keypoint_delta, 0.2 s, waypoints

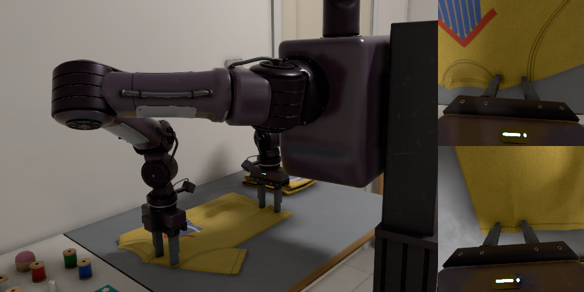R 128 480 1171, 0 100 0, -71 0 71, 46. L -144 480 899, 0 100 0, 70 0 -71, 46. Base. Camera 494, -1 24 97, 100 5 0

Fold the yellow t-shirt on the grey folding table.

R500502500497501504504501497 L500503500497499502503500496 B500500500
